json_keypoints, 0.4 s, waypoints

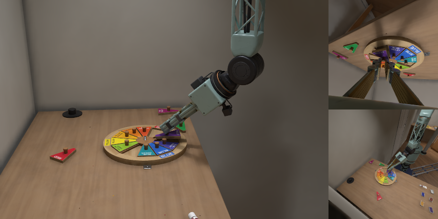R 652 342 74, 73 9 -68, -17 98 -5, 13. Base. Camera -56 1311 577, 56 -75 -35, -80 -60 0
{"arm": {"points": [564.3, 331.4, 155.2, 654.7, 326.2, 74.6, 649.0, 358.7, 73.0]}, "base": [0.0, 0.0, 0.000]}

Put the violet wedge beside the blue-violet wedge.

{"arm": {"points": [564.6, 331.5, 143.9, 654.3, 333.2, 63.6, 650.9, 352.9, 62.7]}, "base": [0.1, 0.0, 0.000]}
